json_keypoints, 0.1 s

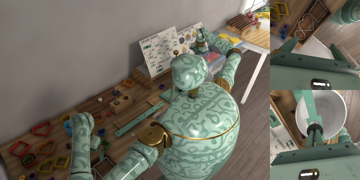R 415 -614 1102, 0 0 -100, -100 -1 0, 7. L 256 415 1118, 0 1 -100, -86 -50 0, 110. Base. Camera -271 621 1943, 56 -51 -65, -67 -74 0
{"right": {"points": [414.1, -614.8, 1222.1, 428.2, -614.2, 1102.1, 400.8, -614.3, 1102.0]}, "left": {"points": [256.6, 414.4, 1237.7, 199.8, 382.7, 1117.8, 312.2, 448.0, 1117.7]}, "base": [0.0, 0.0, 0.000]}

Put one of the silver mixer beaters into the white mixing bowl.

{"right": {"points": [413.4, -614.3, 1191.7, 424.1, -613.6, 1071.7, 404.1, -613.7, 1071.6]}, "left": {"points": [256.7, 414.6, 1237.6, 199.9, 382.9, 1117.6, 312.3, 448.2, 1117.5]}}
